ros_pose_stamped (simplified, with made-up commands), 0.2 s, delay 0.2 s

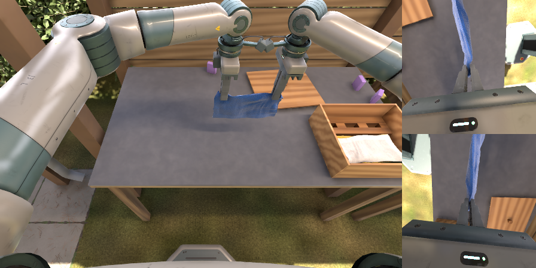R 649 -264 262, 1 0 -100, 100 0 1, 5. L 648 -82 263, 0 0 -100, -100 0 0, 10. Base. Head 0 54. Camera 130 -2 754, 58 0 -82, 0 -100 0
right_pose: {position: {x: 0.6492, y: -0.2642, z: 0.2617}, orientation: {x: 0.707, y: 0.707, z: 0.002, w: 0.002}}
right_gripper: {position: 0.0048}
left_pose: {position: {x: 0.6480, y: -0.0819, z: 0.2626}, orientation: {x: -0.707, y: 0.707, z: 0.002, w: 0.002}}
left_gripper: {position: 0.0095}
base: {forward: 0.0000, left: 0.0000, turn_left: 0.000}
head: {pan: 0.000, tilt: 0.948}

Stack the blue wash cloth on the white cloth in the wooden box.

right_pose: {position: {x: 0.6492, y: -0.2623, z: 0.2622}, orientation: {x: 0.707, y: 0.707, z: 0.001, w: 0.001}}
right_gripper: {position: 0.0000}
left_pose: {position: {x: 0.6480, y: -0.0798, z: 0.2628}, orientation: {x: -0.707, y: 0.707, z: 0.002, w: 0.002}}
left_gripper: {position: 0.0050}
base: {forward: 0.0000, left: -0.0150, turn_left: 0.000}
head: {pan: -0.002, tilt: 0.949}
